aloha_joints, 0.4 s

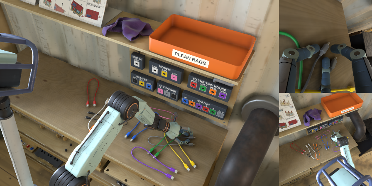R joints 8 49 95 -109 40 -148, 617 -253 21, 46 -70 -55, -63 -69 36, 27, tips 0 -23 147, 18 10 146, -17 12 146. Torso joints 283. Base. Camera -347 -514 1298, 61 37 -70, 51 -86 0
[0.146, 0.857, 1.656, -1.905, 0.707, -2.580, 0.19, 0.000, -0.023, 0.147, 0.018, 0.010, 0.146, -0.017, 0.012, 0.146, 0.283, 0.000, 0.000, 0.000]

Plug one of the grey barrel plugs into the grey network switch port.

[0.150, 0.876, 1.632, -1.902, 0.702, -2.586, 0.00, 0.000, -0.009, 0.142, 0.003, 0.002, 0.140, -0.004, 0.003, 0.140, 0.283, 0.000, 0.000, 0.000]
